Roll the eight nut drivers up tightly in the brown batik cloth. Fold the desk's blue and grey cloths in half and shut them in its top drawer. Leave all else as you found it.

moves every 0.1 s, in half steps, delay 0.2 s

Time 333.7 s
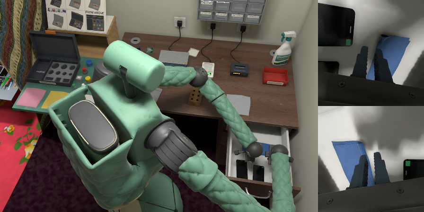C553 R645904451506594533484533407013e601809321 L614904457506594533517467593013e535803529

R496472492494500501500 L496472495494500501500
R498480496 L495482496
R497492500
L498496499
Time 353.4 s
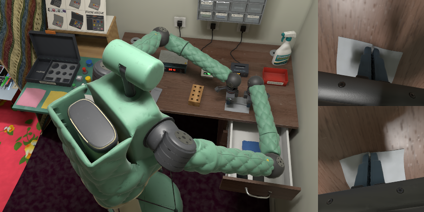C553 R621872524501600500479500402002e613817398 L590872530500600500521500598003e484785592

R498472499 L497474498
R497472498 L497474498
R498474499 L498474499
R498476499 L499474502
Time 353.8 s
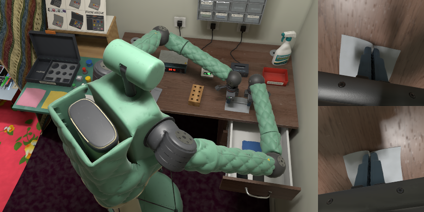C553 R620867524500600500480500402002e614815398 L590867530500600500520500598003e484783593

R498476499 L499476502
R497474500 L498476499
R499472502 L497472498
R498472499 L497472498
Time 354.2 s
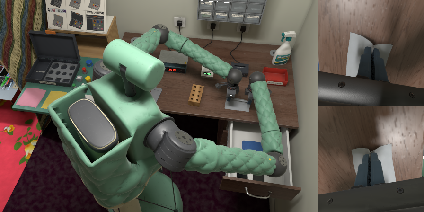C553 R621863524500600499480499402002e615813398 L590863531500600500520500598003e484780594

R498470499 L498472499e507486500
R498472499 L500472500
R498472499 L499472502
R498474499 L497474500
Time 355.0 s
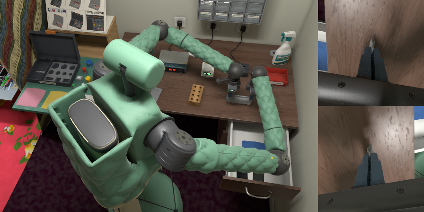C553 R621852524500600499480499402002e617810398 L590852530500600500520500598003e484775595

hold
hold
hold
hold
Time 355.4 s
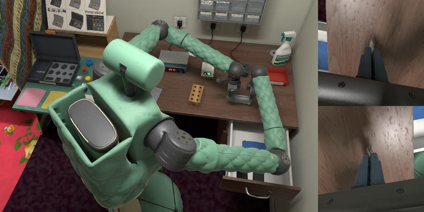C553 R621852524500600499480499402002e617810398 L590852531500600500520500598003e484775595

R498496499
hold
R501494496503500500500 L500496493501500498500
R510490477506500499500 L511492473504500498500
R521488456507500498500 L522488454507500498500
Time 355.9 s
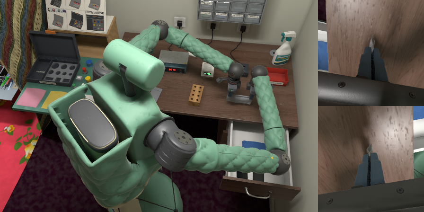C553 R621851524500600500480500402002e617810398 L590852530500600500520500598003e484775595

R527490445507500498500 L527488445508500499500
R527494445506500499500 L527492445508498499500
R524496448506498499500 L524494448506498499500e554502466
R525494451507498498500 L524494448506500499500e555500464
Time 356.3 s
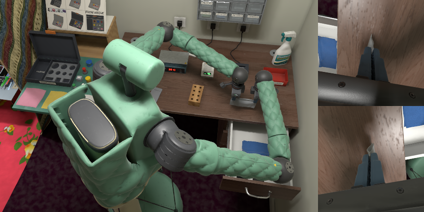C553 R626850513501600505480505402002e618809385 L596850519501600506520494598003e494775590

R523494450508500499500 L524494448507500498500e555504461
R524496448508500499500 L523496447507498498500e554506458
R524496448508498499500 L524496445507498498500
R524498448508498499500 L524498448510500497500
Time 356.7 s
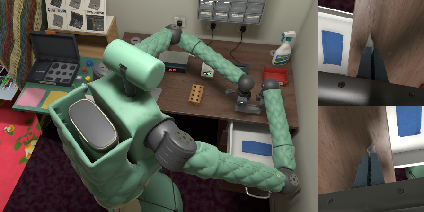C553 R632850502502599511481511403002e619807370 L602850508502599511519489598003e505774582

R524500448507500498500 L524500448510500497500
R523498450507500498500 L524498448507498498500
R524500448508498499500 L523500447508498499500
R524502448510498497500 L523502447510500497500e551504446
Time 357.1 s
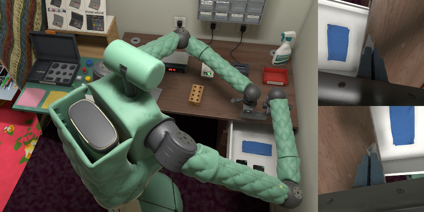C553 R638850490503599517482517403002e618805356 L608850496503599517518483597003e516775573

R523506450510500497500 L522506449510500497500e550504445
R519510452511500498500 L519510452510500497500e547506445
R514516458511500498500 L515516456510500497500e540512447
R510520460511500498500 L511520458510498497500e537514448
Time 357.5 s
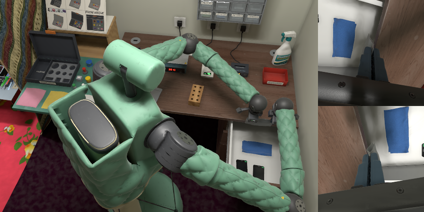C553 R644852479504597524483525405002e615803342 L613852484504597524517475595003e526775562

R508526463510500497500 L508526463512500497500
R507532465512500497500 L507530465512500497500
R504536468512500497500 L504536468510500497500
R502536471510500497500 L501538473510500497500
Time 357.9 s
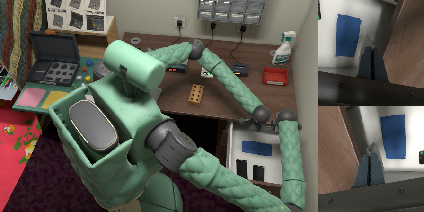C553 R646858470506594533483533407002e611802330 L616858476506594533516467593003e533777552

R500538480508500499500 L499540479510500497500
R499542484508500499500 L499542484508500499500
R498546486508500499500 L498544486508500499500e516522459
R498546489507500498500 L497546488507500498500e513522462
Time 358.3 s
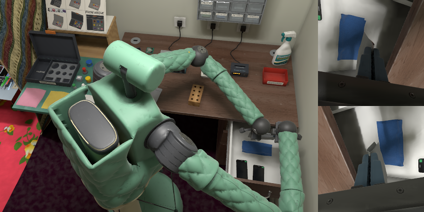C553 R647868465507592539484540410002e607803324 L617868471507592539516460590003e536782544

R496546489507500498500 L497546488507500498500
R494548491507500498500 L496548492507500498500
R496546492507500498500 L494546491506500499500
R496542492507500498500 L496542492506500499500
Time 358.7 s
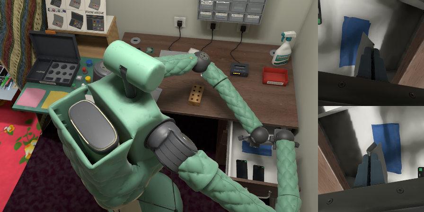C553 R647879463508590544484545412002e603806321 L616879468508589544515455588003e538787538

R498522496 L498522496
hold
hold
hold
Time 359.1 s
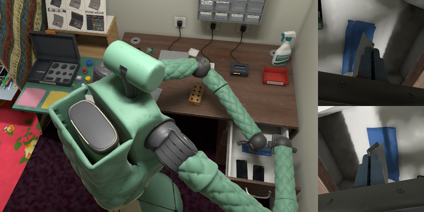C553 R647885462509588547485547413002e602808320 L616885467508588547515453587003e538791535

hold
hold
hold
hold
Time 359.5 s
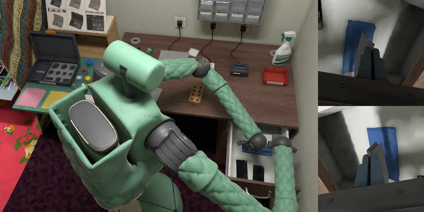C553 R647885462509588546485547413002e602808320 L616885467508588546515453587003e538791535

hold
hold
hold
R497498498 L497500498
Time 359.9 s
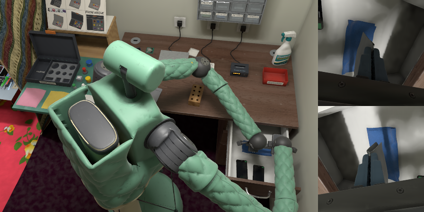C553 R647885462509588546485547413002e602808320 L616885467508588546515453587003e538791535

R497502498502500501500 L497504498503500500500
R496504495503500500500 L496506495
R496506495503500500500 L496506495
R496506495503500500500 L496506495501502498500
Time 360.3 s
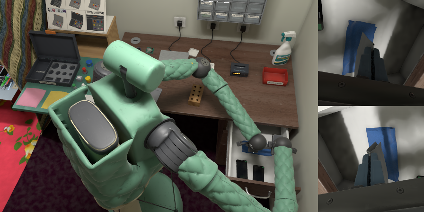C553 R647886461508588547485548414002e601808319 L616886466508588547515452586003e539792533

R498506496 L498506496
R498504496503500500500 L498506496503500500500
R495506496 L497506498e509504479
R496506495 L498506496503500500500
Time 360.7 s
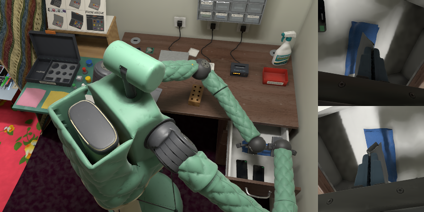C553 R647888460508587549485549414002e600808318 L616888465509587548516451586003e539793531

R496506495503500500500 L498506496
R498506496 L496506495501500498500
R498506496 L496506495503500500500
R498506496501500498500 L496506495503500500500
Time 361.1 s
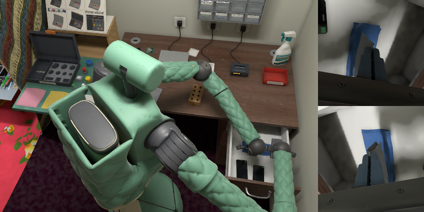C553 R646890459508586550485551415002e600808317 L616891464509586550515449585003e540793530

R498506496504500498500 L498506496
R496506495 L498506496501500498500
R496506495 L496506495503500500500
R496506495 L496506495503500500500
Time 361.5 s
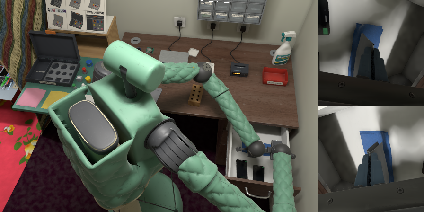C553 R646893458509585552485552416002e599809316 L616893463509585551515448584003e540794527

R496506495503500500500 L496508495
R496506495 L496506495501500498500
R498504496 L496506495
R498504496 L498506493
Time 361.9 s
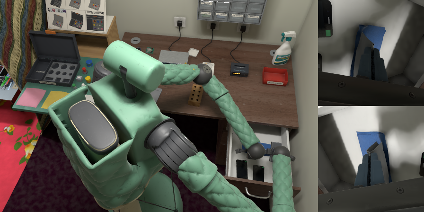C553 R646895457509585553485553417002e598809315 L615895462510585552515447583003e540796525

R496506495501500498500 L498506493
R496506492 L498504493
R496504492 L496504495
R496504492 L495504494503500500500
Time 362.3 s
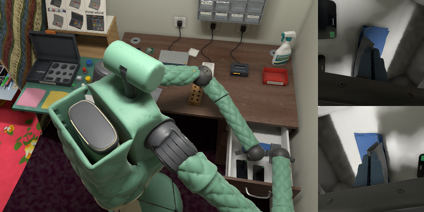C553 R646897455509584553485554417002e597809315 L615897461510585553515447583003e540797524

R496504492 L496506492
R496504492 L497506490500500500500
R496504492 L496504492497500500500
R496504492497500500500 L496502492
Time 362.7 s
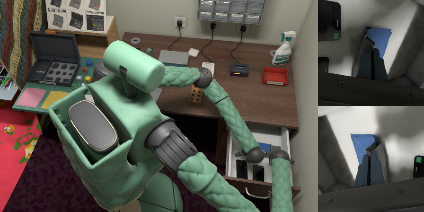C553 R646898453509584553485554417002e597809314 L615899459510584553515446583003e541799521

R496502492 L496502492
R497502490497500500500 L497504490497500500500
R496504489 L497504490
R494504491497500500500 L497502490497500500500
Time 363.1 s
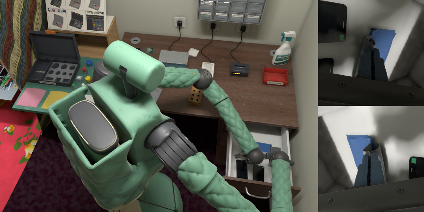C553 R645900451509585552485552416002e597808313 L615900457509585552515447584003e540800520

R496504492497500500500 L496504489496500499500
R496504492497500500500 L494506491496500499500
R496506492494500501500 L494506491496500502500e501506486
R497506490494500501500 L496506492494500501500
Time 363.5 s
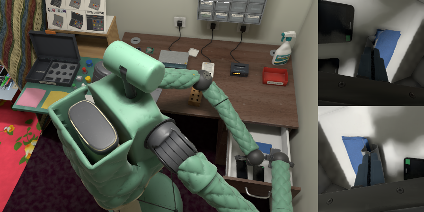C553 R645902449508586550485551415002e596808312 L614902455509586550515450585003e540802520

R496504492494500501500 L498506493496500499500
R496506492494500501500 L496506492494500501500
R496506492494500501500 L497504490494500501500
R496506492 L496506492494500501500
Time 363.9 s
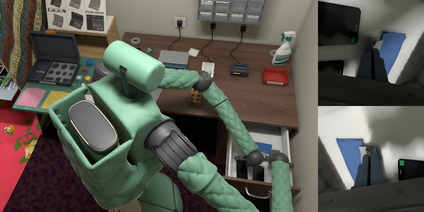C553 R644904448508588546484547413002e597808313 L614904453508588546516453587003e539803519

R496506492496500499500 L496506492494500501500
R496506492494500501500 L496508495494500501500
R498506493494500501500 L496508495494500501500
R498506493494500501500 L496508495494500501500
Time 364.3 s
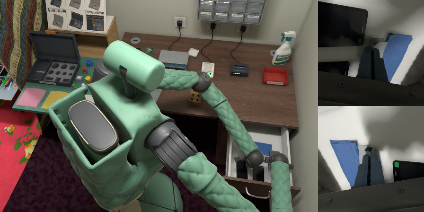C553 R644906446507590543484543411002e597808313 L614906451508590542516457589003e538804519

R496506495494500501500 L498506493494500501500
R496508495492500501500 L498506493494500501500
R495508494492500501500 L496508495494500501500
R495506494494500501500 L496508495494500501500
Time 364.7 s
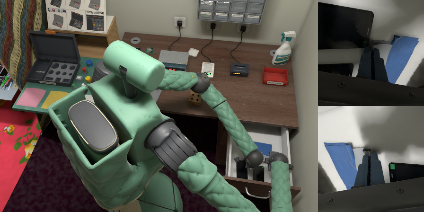C553 R644908444506592538484538409002e597809315 L613909449507592538516461591003e537806519

R496504495496500499500 L496504495494500501500
L497500498
hold
hold
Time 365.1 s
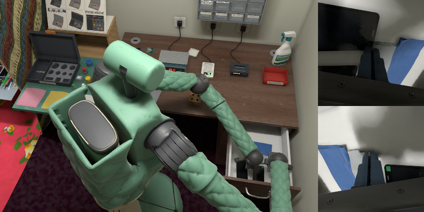C553 R644910443506593535484536408002e597810315 L613910449506593535516464592003e536808520

hold
R498498499 L498496499
R498500496499500502500 L496496495498500499500
R498500493 L496498492
R496498492497500500500 L496498492497500500500
R496496492
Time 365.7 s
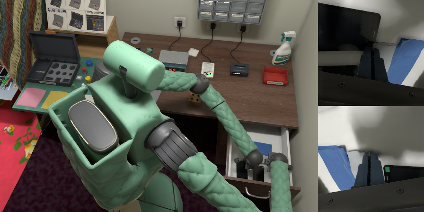C553 R644910443506594535483535408002e597809315 L613910448507594535516465592003e536808519

hold
hold
hold
R499496502500500500511 L498496499500500500510
R499496502498500499500
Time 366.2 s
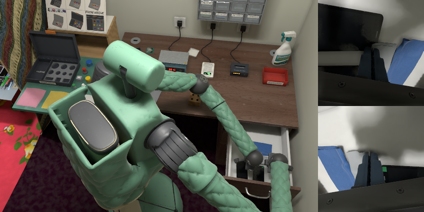C553 R643910442506594534483535408002e597809315 L613910447506594534517466592003e536808519

hold
R497496500 L497498500
R497496498 L497498498498500499500
R496496492497500500500 L496496492497500500500
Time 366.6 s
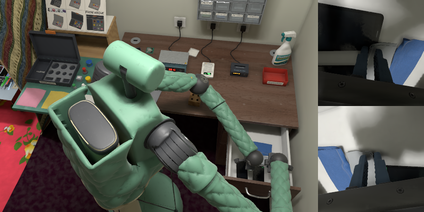C553 R643910442506594533484534407013e597809315 L613910447506594534517466592013e536808519

R496496489494500501500 L496496489494500501500
R497494488494500501500 L497496488494500501500
R497494488494500501500 L496496489494500501500e504500488
R497496488494500501500 L495496486494500501500e504500488
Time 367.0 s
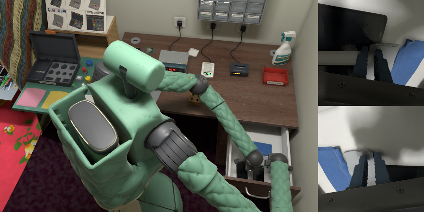C553 R643910440505595531483531406013e598808314 L612910445505595531517469594013e536809519

R496496489494500501500 L497496488494500501500
R494496488494500501500 L497496488494500501500
R494496488494500501500 L496494489496500499500
R496492492 L496492492496500499500
